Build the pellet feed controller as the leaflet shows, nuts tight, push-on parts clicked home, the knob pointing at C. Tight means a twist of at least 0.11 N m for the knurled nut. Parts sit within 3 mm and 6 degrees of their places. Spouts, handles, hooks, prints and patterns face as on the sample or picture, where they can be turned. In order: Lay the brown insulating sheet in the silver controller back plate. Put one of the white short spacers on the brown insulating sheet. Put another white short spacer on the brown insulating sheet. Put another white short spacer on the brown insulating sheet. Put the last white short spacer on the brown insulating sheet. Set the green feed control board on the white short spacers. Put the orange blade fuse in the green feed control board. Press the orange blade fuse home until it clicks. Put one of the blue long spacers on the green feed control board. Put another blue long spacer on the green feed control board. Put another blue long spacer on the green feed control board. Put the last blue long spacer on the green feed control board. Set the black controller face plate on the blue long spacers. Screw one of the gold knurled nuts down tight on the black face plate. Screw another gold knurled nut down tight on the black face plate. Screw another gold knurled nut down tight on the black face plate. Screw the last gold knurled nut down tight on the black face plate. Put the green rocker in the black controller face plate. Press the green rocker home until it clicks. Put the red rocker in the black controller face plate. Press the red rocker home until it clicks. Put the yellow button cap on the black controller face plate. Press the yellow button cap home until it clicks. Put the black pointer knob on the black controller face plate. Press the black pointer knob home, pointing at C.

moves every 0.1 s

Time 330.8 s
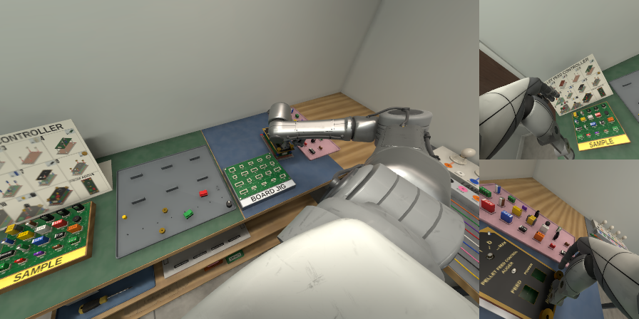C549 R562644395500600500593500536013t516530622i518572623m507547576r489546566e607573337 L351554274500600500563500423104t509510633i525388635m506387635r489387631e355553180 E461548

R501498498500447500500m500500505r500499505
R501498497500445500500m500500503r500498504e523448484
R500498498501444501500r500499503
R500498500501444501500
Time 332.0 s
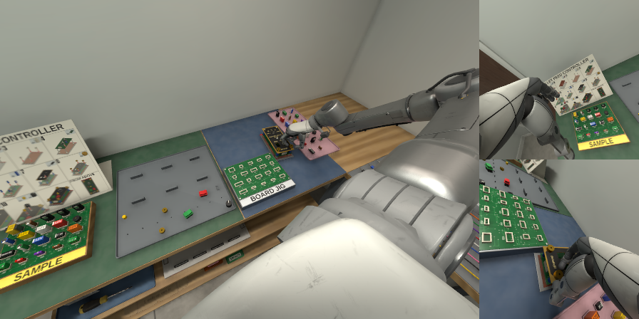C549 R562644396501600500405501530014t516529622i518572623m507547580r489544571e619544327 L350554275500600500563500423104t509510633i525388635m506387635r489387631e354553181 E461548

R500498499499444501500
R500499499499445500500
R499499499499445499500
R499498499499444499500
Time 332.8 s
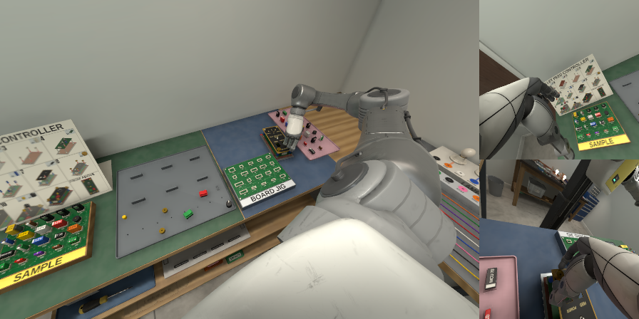C549 R562644396499600501477500403014t516529622i518572623m507547580r489544571e596565348 L350554274500600500563500423104t509510633i525388635m506387635r489387631e354553180 E461548

R499498498500445499500
R500497498500448498500
R500497498500467498500
R500498498500488499500
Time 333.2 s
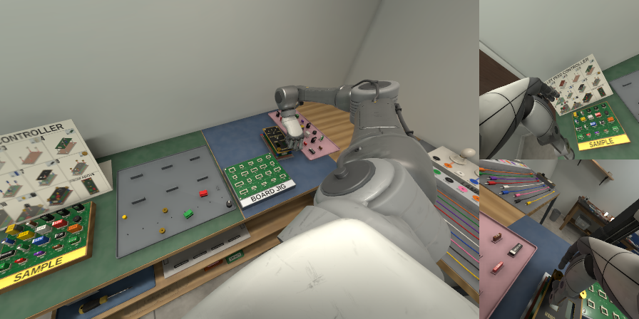C549 R562644395500600501536501407014t516529622i518572623m507547580r489544571e590562352 L351554274500600500563500423104t509510633i525388635m506387635r489387631e355553180 E461548

R500499499
hold
hold
hold
R499499498t501503500i500497500
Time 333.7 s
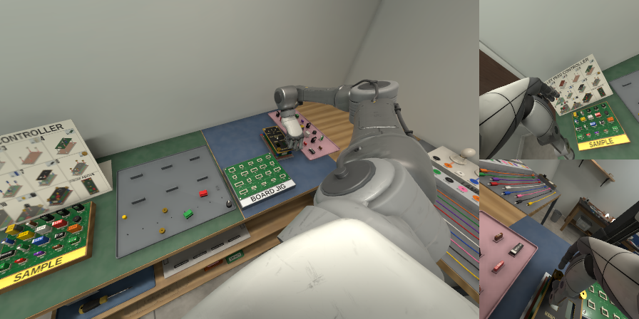C549 R562644395500600500536500407014t516529622i518572623m507547580r489544571e590562352 L351554274500600500563500423104t509510633i525388635m506387635r489387631e354553180 E461548

R499499498499499500500t501504500i500495500
hold
R499499499500500500500t500504500i500495500
Rt501504500i501495500
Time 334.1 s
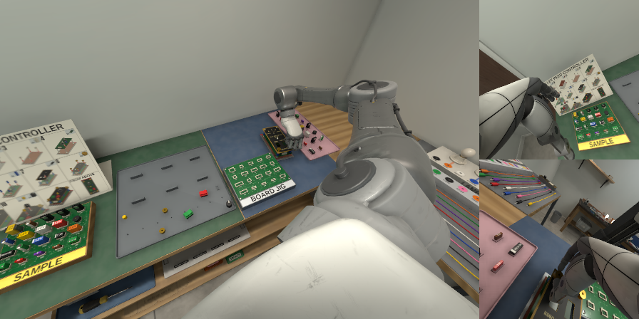C549 R562644395500600500537499407008t517533622i518567624m507547580r489544571e589563353 L351554274500600500563500423104t509510633i525388635m506387635r489387631e354553180 E461548

R500498499500504500500i501495500
R500498499500523500500t500501500i500498499
R500499499501543500500t500505498i501494496m500500497r500500498
R501500500501553500500t501509497i502490495r500500497
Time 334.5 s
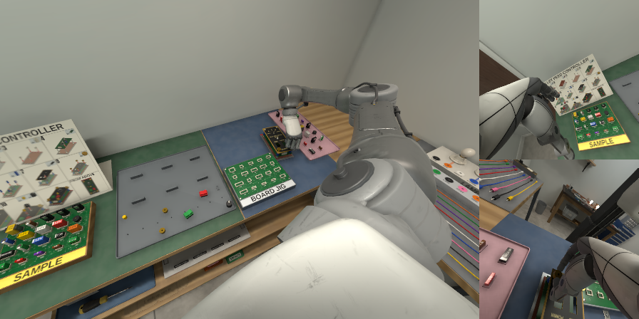C549 R561644395501600500505500400006t517534622i519566624m507547580r489544571e591564351 L351554274500600500563500423104t509510633i525388635m506387635r489387631e355553180 E461548

R502499500500555501500t501510497m500500496r500500497
R502499499500555501500t500510497i501490496m500500497r500500497
R502499499501555500500t501509497i501490496m500500497r500500497
R502499499501556500500t500509498m500500497r500500497
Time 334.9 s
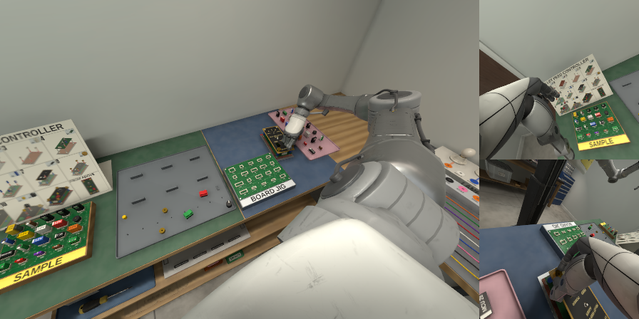C549 R562644396501600500430501428004t517536621i519565623m507547575r489544567e603564343 L351554274500600500563500423104t509510633i525388635m506387635r489387631e354553180 E461548

R502498498501556501500t501509498m500500497r500500497
R501498498501556501500t501509498m500500497r500501497
R501499498501556501500
R501499497501555501500t501509497m500500497r500501497
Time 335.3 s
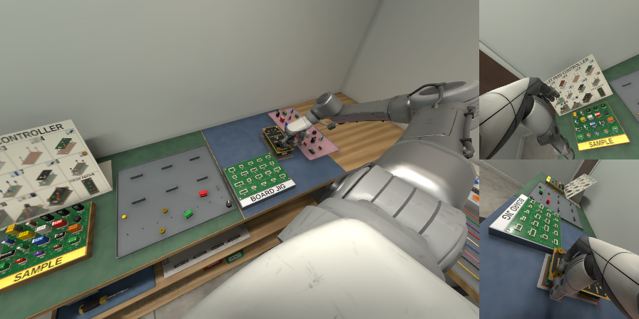C549 R562644396501600499400501503004t517536622i519565623m507547572r489545563e616552331 L350554274500600500563500423104t509510633i525388635m506387635r489387631e354553181 E461548

R500499497501556501500
R500499497502556500500
R499499497502555500500t501509497m500501498r500501499
R498499497501555500500
